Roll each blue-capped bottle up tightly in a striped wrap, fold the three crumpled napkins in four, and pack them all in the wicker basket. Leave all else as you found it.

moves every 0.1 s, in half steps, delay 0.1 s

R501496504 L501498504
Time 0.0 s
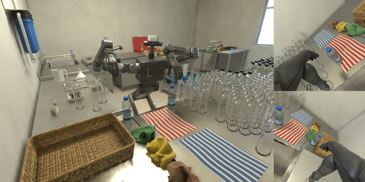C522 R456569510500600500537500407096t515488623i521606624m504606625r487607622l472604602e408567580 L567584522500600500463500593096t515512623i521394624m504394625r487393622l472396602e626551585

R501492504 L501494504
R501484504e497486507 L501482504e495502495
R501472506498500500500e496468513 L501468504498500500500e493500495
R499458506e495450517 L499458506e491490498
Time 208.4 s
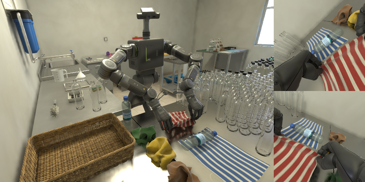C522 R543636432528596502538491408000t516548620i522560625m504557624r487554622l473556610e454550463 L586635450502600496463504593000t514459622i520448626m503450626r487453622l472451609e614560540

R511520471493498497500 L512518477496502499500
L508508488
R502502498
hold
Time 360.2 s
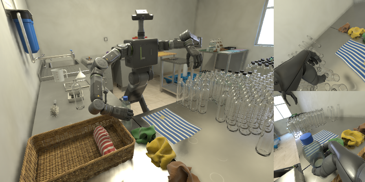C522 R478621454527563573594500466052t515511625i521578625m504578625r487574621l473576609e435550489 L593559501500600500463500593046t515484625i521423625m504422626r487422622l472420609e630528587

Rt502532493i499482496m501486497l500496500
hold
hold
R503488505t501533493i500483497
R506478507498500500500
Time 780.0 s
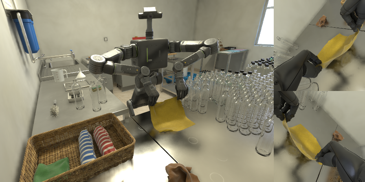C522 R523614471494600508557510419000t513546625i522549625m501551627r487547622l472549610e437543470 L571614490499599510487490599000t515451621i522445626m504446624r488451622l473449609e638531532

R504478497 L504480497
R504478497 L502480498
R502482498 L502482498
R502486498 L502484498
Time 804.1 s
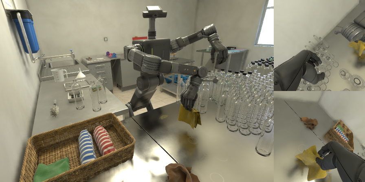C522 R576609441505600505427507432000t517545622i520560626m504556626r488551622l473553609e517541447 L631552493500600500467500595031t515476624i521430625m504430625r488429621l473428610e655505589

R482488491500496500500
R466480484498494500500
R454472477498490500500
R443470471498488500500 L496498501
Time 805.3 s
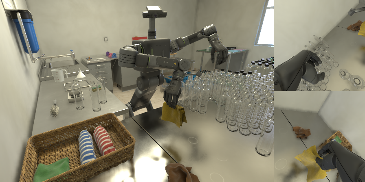C522 R546595425500600500440500420000t518545622i520560626m504556626r488551622l473553609e486530441 L630552493500600500467500595031t515476624i521430625m504430625r488429621l473428610e655505589

R425480472495498505500e430482508
R423482473493500506500
R425482474493502506500
R423484475493504507500
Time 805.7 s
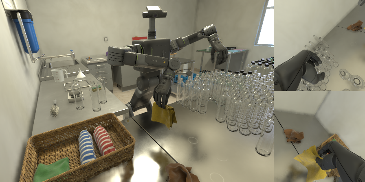C522 R530591419497600496441495420000t518545622i520560626m504556626r488551622l473553609e472527443 L630552493500600500467500595031t515476624i521430625m504430625r488429621l473428610e655505589

R423486475493504507500 L498498502
R422486475492504510500
R422484477492506510500
R422486479492506510500e443498522
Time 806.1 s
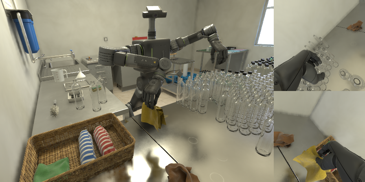C522 R515588414491599491439487422000t518545622i520560626m504556626r488551622l473553609e460527446 L630552493500600500467500595031t515476624i521430625m504430625r488429621l473428610e655505589

R422488479491506508500e447498523
R422488479490508510500e450500524 Le500500500
R422490479490508510500e450502526
R423494481490508510500e454510526
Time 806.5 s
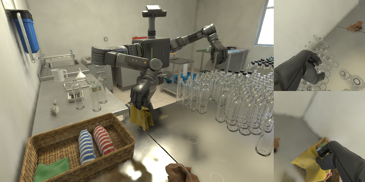C522 R499586409484598486436479426000t518545622i520560626m504556626r488551622l473553609e449527450 L630552493500600500467500595031t515476624i521430625m504430625r488429621l473428610e655504589

R423488481490508510500e453508528
R423490481492508510500
R421498481492508510500
R421496481492510510500i500480492
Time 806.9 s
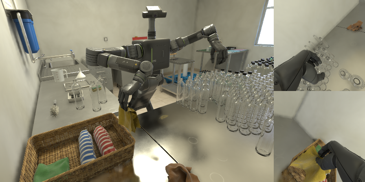C522 R483585404477595481434470431000t518545622i520560626m504556626r488551622l473553609e439529456 L630552493500600500467500595031t515476624i521430625m504430625r488429621l473428610e655505589

R421498483492510510500
R422498485492510510500
R422500489492508510500
R421502492492510512500
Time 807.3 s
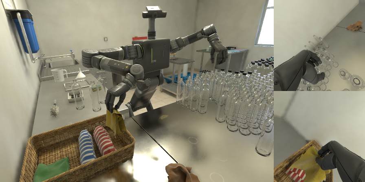C522 R467585401470593478432462437000t518545622i520560626m504556626r488551622l473553609e431532462 L630552493500600500467500595031t515476624i521430625m504430625r488429621l473428610e655505589

R419502494492510512500
R420502496494512511500
R420504498494512511500
R420506500494512511500
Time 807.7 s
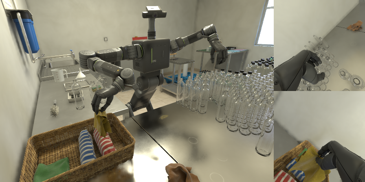C522 R450586399461589476431455444000t518545622i520560626m504556626r488551622l473553609e425535469 L630552493500600500467500595031t515476624i521430625m504430625r488429621l473428610e655505589

R421506502494512511500
R422506506494512511500
R422508508496512509500
R421512512495512507500
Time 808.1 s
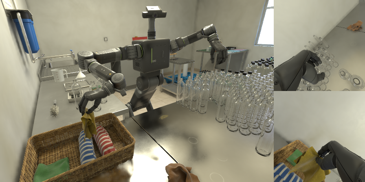C522 R433587399453585477430448451000t518545622i520560626m504556626r488551622l473553609e420536475 L630552493500600500467500595031t515476624i521430625m504430625r488429621l473428610e655505589

R424516515497510507500
R432530518497508505500
R445546519498508502500
R459556519
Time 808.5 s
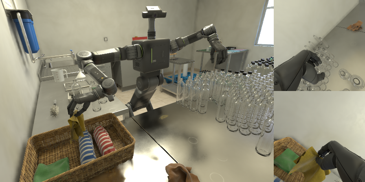C522 R418592402448583479429444457000t518545622i521560626m504556626r488551622l473553609e416537481 L630552493500600500467500595031t515476624i521430625m504430625r488429621l473428610e655505589

R473560518500504500500
R482550514
R490540512500502500500
R493524507
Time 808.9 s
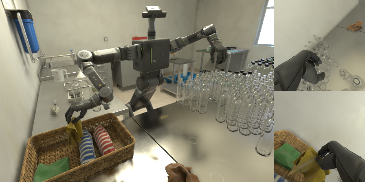C522 R412604405448583480428444459000t518545622i521560626m504556626r488551622l473553609e416537481 L630552493500600500467500595031t515476624i521430625m504430625r488429621l473428610e655505589

R499508504
hold
hold
hold
hold
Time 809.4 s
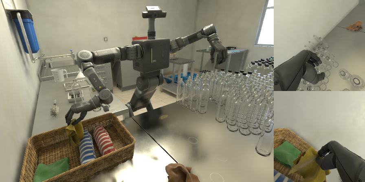C522 R412606406448583480428444459000t518545622i521560626m504556626r488551622l473553609e417537480 L630552493500600500467500595031t515476624i521430625m504430625r488429621l473428610e655505589

hold
R506498501
hold
hold
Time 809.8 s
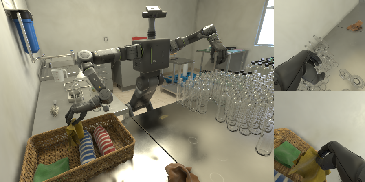C522 R412606406448583480428444459000t518545622i521560626m504556626r488551622l473553609e417537480 L630552493500600500467500595031t515476624i521430625m504430625r488429621l473428610e655505589

hold
hold
hold
hold
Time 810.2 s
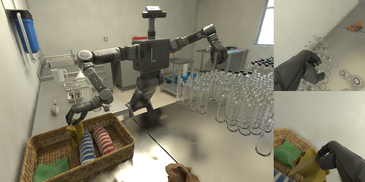C522 R412606406448583480428444459000t518545622i521560626m504556626r488551622l473553609e417537479 L630552493500600500467500595031t515476624i521430625m504430625r488429621l473428610e655505589

hold
hold
hold
hold
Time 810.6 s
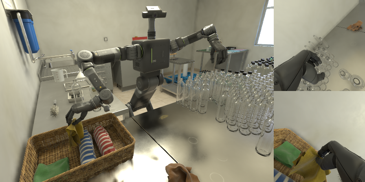C522 R412606406448583480428444459000t518545622i521560626m504556626r488551622l473553609e417537479 L630552493500600500467500595031t515476624i521430625m504430625r488429621l473428610e655505589

hold
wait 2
R502502502
R500506502
R500512500502500498500
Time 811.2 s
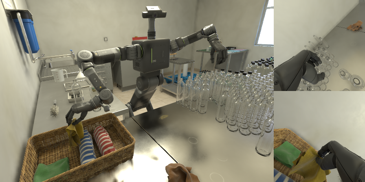C522 R412606406448583480428444459000t518545622i521560626m504556626r488551622l473553609e417537479 L630552493500600500467500595031t515476624i521430625m504430625r488429621l473428610e655505589

R500516498
R498520498501500496500
R498522498501500496500
R496524499501500496500
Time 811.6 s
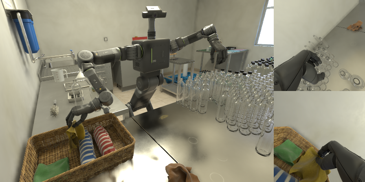C522 R412610406449584481427446459000t518545622i521560626m504556626r488551622l473553609e418537478 L630552493500600500467500595031t515476624i521430625m504430625r488429621l473428610e655505589

R495524497504500497500
R495524497504502497500
R493522495501502496500
R491520494501500496500
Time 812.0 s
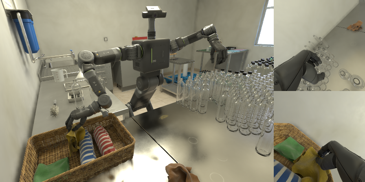C522 R410615405451585482425449458000t518545622i521560626m504556626r488551622l473553609e420537475 L630552493500600500467500595031t515476624i521430625m504430625r488429621l473428610e655505589

R484516493
R482510489502500498500
R477506488
R477502488
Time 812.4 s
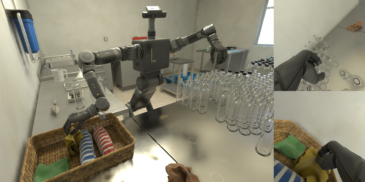C522 R408620403453587483424451458000t518545622i521560626m504556626r488551622l473553609e421538474 L630552493500600500467500595031t515476624i521430625m504430625r488429621l473428610e655505589

R478502490500500498500
R480502490
R477504488
R477504488502500500500
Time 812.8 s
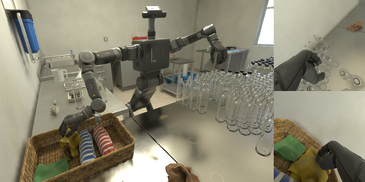C522 R403621401454587483423452458000t518545622i521560626m504556626r488551622l473553609e421538474 L630552493500600500467500595031t515476624i521430625m504430625r488429621l473428610e655505589

R477504488
R480502490
R482502491500500498500
R486502493
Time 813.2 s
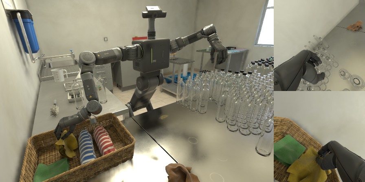C522 R398622399455588484423453457000t518545622i521560626m504556626r488551622l473553609e422538472 L630552493500600500467500595031t515476624i521430625m504430625r488429621l473428610e655505589

R489500496
hold
R500498500
hold
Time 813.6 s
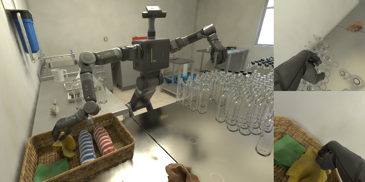C522 R395623397456588484422453457000t518545622i521560626m504556626r488551622l473553609e422538472 L630552493500600500467500595031t515476624i521430625m504430625r488429621l473428610e655505589

hold
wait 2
R498498498
R493500497
R489502494
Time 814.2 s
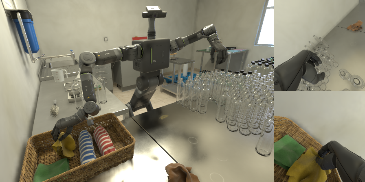C522 R395623397456588484422453457000t518545622i521560626m504556626r488551622l473553609e422538472 L630552493500600500467500595031t515476624i521430625m504430625r488429621l473428610e655505589

R486504493
R482506491502500500500
R480508490
R478510490502500498500
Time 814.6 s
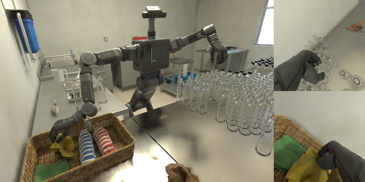C522 R392624396456588485422454457000t518545622i521560626m504556626r488551622l473553609e424539470 L630552493500600500467500595031t515476624i521430625m504430625r488429621l473428610e655505589

R480512490
R480512492e511514494
R482514491500500498500
R482516493502500498500
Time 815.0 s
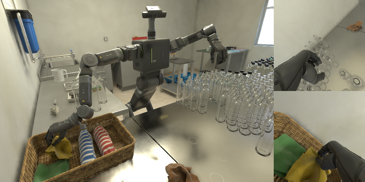C522 R388627393457589485422455457000t518545622i521560626m504556626r488551622l473553609e426540468 L630552493500600500467500595031t515476624i521430625m504430625r488429621l473428610e655505589

R484516491
R486514493502500498500
R489514494
R491510496500502498500
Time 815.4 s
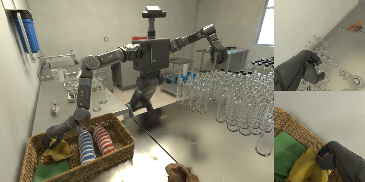C522 R384631392459590486421457456000t518545622i521560626m504556626r488551622l473553609e428543466 L630552493500600500467500595031t515476624i521430625m504430625r488429621l473428610e655505589

R495508497
hold
hold
R500496502
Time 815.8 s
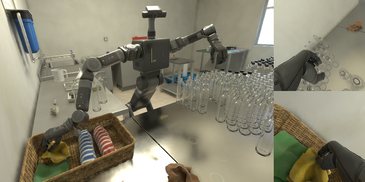C522 R383634391459590486420458457000t518545622i521560626m504556626r488551622l473553609e430545464 L630552493500600500467500595031t515476624i521430625m504430625r488429621l473428610e655505589

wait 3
R500500500
R498502498
R495506497
R491506498
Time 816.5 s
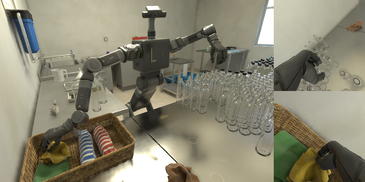C522 R382634390459590486420458457000t518545622i521560626m504556626r488551622l473553609e431546464 L630552493500600500467500595031t515476624i521430625m504430625r488429621l473428610e655505589

R491510496
R491512496
R491514496
R491514498500500500500
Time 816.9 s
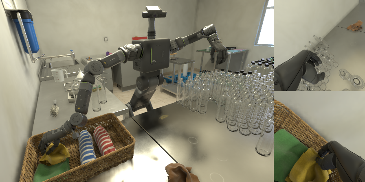C522 R380637389459590486420458457000t518545622i521560626m504556626r488551622l473553609e433549462 L630552493500600500467500595031t515476624i521430625m504430625r488429621l473428610e655505589

R494512499
R496512499
R498508498
R498506500
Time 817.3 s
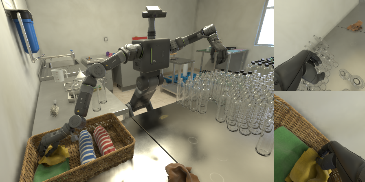C522 R379640389460590486420458457000t518545622i521560626m504556626r488551622l473553609e436553461 L630552493500600500467500595031t515476624i521430625m504430625r488429621l473428610e655505589

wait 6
R500496502
hold
hold
hold
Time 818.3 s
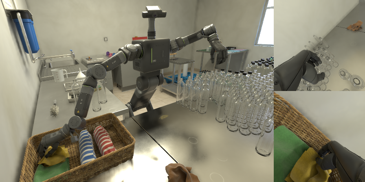C522 R378641389459590486420458457000t518545622i521560626m504556626r488551622l473553609e437554461 L630552493500600500467500595031t515476624i521430625m504430625r488429621l473428610e655505589

R505494503500500502500t501519491i499482493m500492496r500500499l499501500
R509490504499500504500t499508497i500489496m500496498r500504500l499504500
R509486504497498505500t498491502i501500499m500505500r500507499l500508500
R509480504497498505500t498490503i501499500m500503500r500507500l500506500
R507474505t497483502i500506499m500508499r500510500l500507500
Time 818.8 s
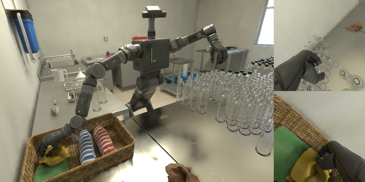C522 R379640389458589486421456457000t517543622i521559626m504558626r488555622l472557609e436553461 L630552493500600500467500595031t515476624i521430625m504430625r488429621l473428610e655505589

R505472505498500502500t499493501i500502500m500502500r500504500
R505472503t499493500i500505500m500505500r500506500l500508500
R505470503t500498500m500502500r500503500l500505500
R505470503t500497500i500503500m500503500r500504500l500504500
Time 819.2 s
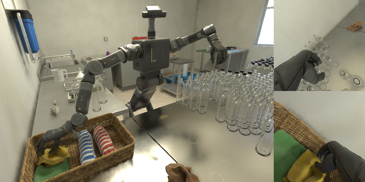C522 R380635390456588484422454457018t515530624i521563625m504563625r488563621l472565609e432548463 L630552493500600500467500595031t515476624i521430625m504430625r488429621l473428610e655505589

R505470505500500502500i500502500
R506472507
R507470507
R509470504
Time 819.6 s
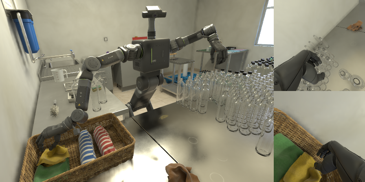C522 R381629390455588484423453457024t515527624i521566625m504566625r488567621l472568609e429544465 L630552493500600500467500595031t515476624i521430625m504430625r488429621l473428610e655505589

R511472504m500501500l500501500
R511474506
R512474508t500499500i500501500r500501500
R514474507
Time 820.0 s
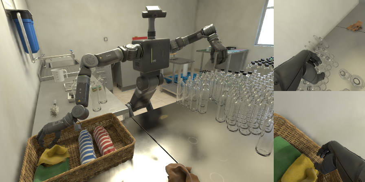C522 R382624391455588484423453457024t515527624i521566625m504567625r488567621l473569609e425541469 L630552493500600500467500595031t515476624i521430625m504430625r488429621l473428610e655505589

R514474507
R513476505
R512478508
R511482506
